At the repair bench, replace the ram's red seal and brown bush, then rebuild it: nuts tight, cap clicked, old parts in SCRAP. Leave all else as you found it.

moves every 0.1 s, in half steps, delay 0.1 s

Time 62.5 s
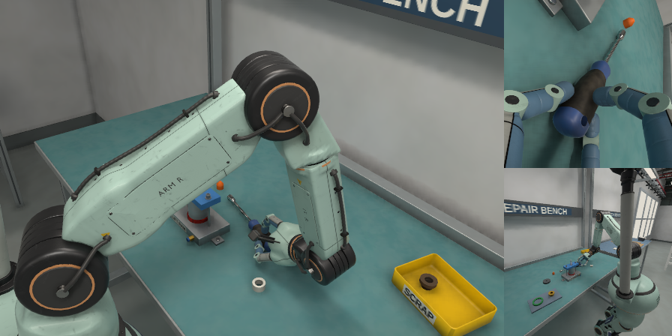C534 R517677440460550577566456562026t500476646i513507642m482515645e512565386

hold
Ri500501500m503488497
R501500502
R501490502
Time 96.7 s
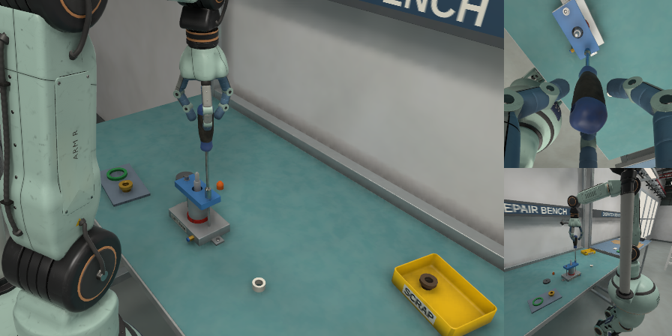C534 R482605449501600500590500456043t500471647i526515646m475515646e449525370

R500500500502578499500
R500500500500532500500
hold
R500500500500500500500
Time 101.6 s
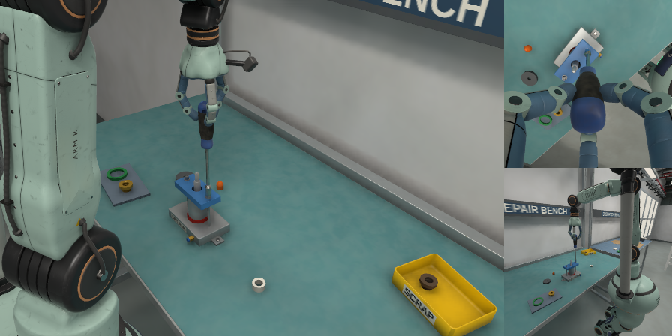C534 R482603449500600500436500423025t500479646i518510646m483510645e449525370

R491454509500552500500
R488460512500578500500
R488474512499594498500
R488484512499604498500
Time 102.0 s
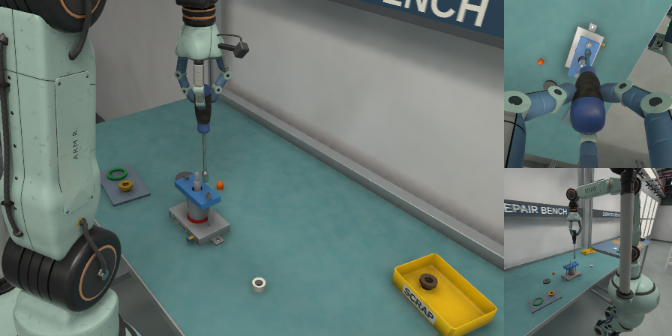C534 R480595451500600500409501458025t500479646i518510646m483510645e449525369

R488490512502606499500
R490494512502608499500
R489496510500606500500
R489498510500606500500
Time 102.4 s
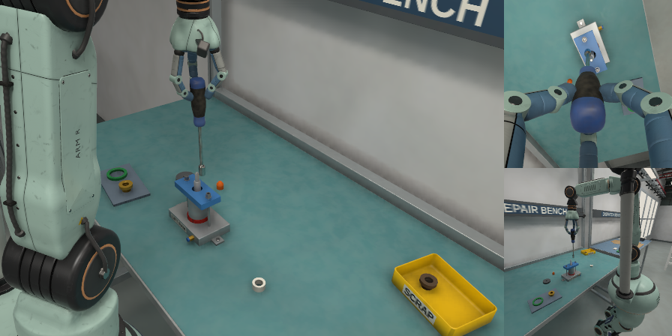C534 R478593453501600501403501525025t500479646i518510646m483510645e449525371

R492498511500608500500
R491496509502606499500
R491496509502608499500
R491498509501606502500
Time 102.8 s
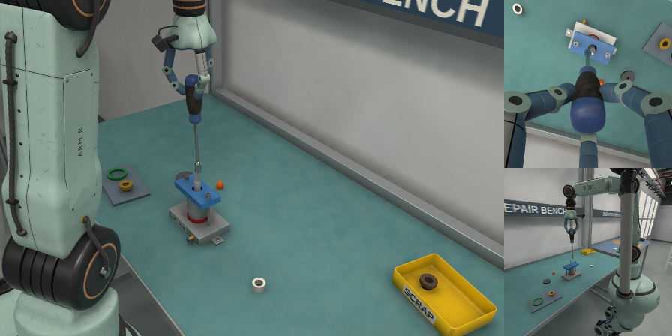C534 R476592455501600500459500591025t500479646i518510646m483510645e450526372

R491500509501606502500
R491500509500606500500
R491500509502608499500
R491500509502606499500
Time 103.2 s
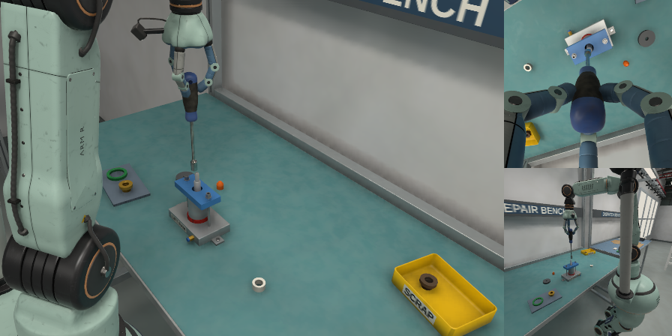C534 R474592457500600500528500596025t500479646i518510646m483510645e450526373

R491498509500606500500
R493498508500606500500
R492500511500608500500
R491502509502606499500
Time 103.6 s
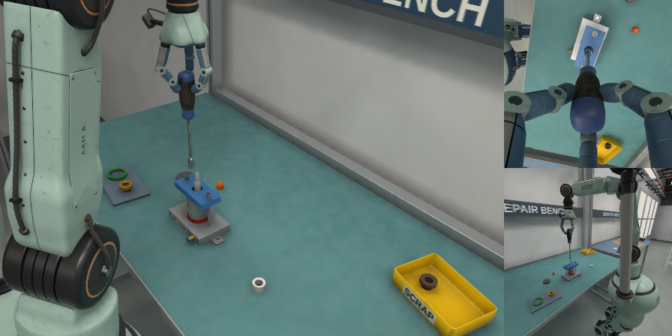C534 R472592459500600500588500547025t500479646i518510646m483510645e450526375

R491502509502606499500
R489502510500608500500
R490502512500608500500
R490504512502606499500
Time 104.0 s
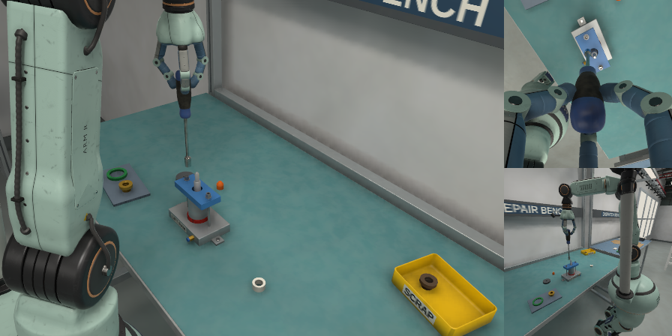C534 R470593461500600500592500460025t500479646i518510646m483510645e450526376

R488508512502606499500
R486514512500604500500
R487522513500600500500
R490528512500574500500
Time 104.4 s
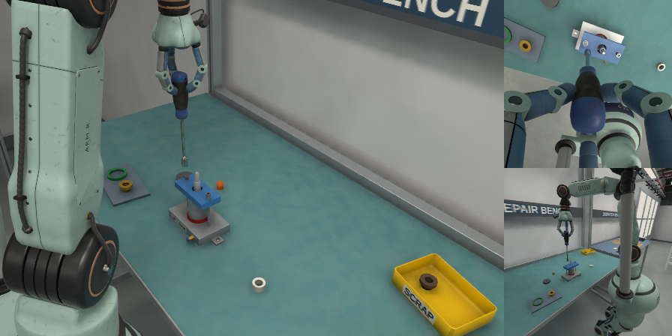C534 R467595464500600500537500407025t500479646i518510646m483510645e450527378

R495530507500540500500
R496520502500516500500
hold
hold
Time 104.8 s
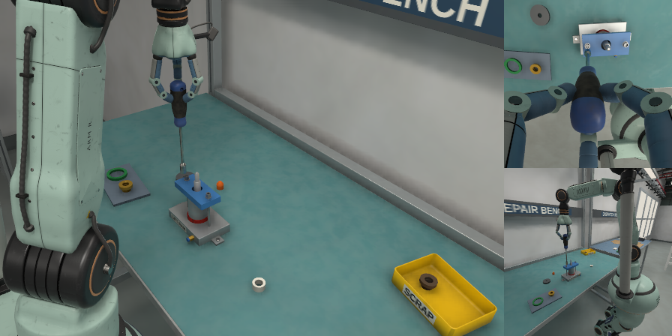C534 R466600466500600500510500400025t500479646i518510646m483510645e451527380

R500500500
hold
R506506504
R512512507
R511516508
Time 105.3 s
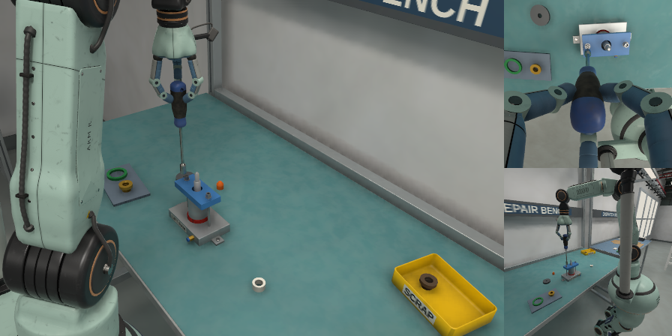C534 R466601466500600500510500400025t500479646i518510646m483510645e451527381

R504516504500502500500
R501514502
R500510500500500500500
R500510500500490500500i472483480m527487482
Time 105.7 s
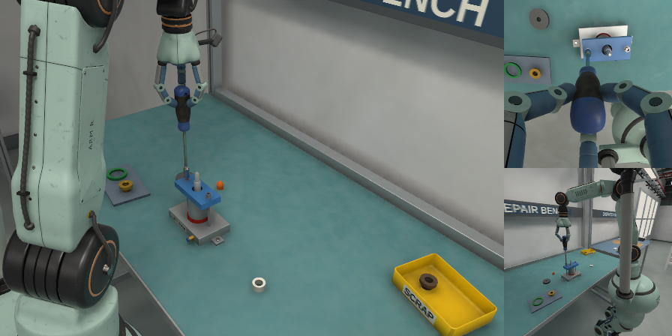C534 R468604467500600500509500400025t500479645i518510645m484510645e451528383

R500510500500476500500
R500510500498468501500t501522488m528487482
R500508500498468501500
R500508500500478500500
